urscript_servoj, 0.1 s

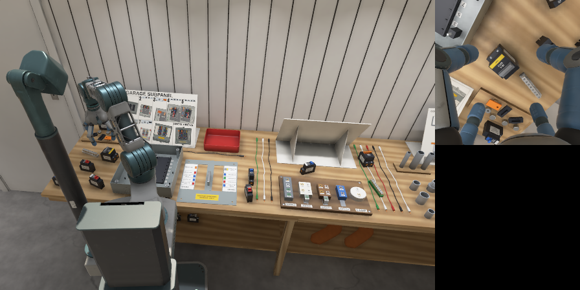R joints -12 -26 23 92 -2 66 -32, 537 290 983, -3 0 -100, 31 95 -1, 107, tips 0 -63 157, 63 0 158, 0 63 158, -63 0 158. Torso joints 593. Base. Camera -675 -241 1939, 76 -3 -65, -3 -100 1
servoj([-0.2166, -0.4459, 0.4005, 1.6058, -0.0411, 1.1568, -0.5545])
rq_move(84)
set_thumb([0.000, -0.063, 0.157])
set_index([0.063, 0.000, 0.158])
set_middle([0.000, 0.063, 0.158])
set_ring([-0.063, 0.000, 0.158])
set_torso([0.593])
set_base([0.000, 0.000, 0.0000])

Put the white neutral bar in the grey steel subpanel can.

servoj([-0.2916, -0.3825, 0.5815, 1.4175, -0.0646, 1.1533, -0.4742])
rq_move(83)
set_index([0.064, 0.000, 0.158])
set_middle([0.000, 0.064, 0.158])
set_ring([-0.064, 0.000, 0.158])
set_base([0.000, 0.000, 0.0001])
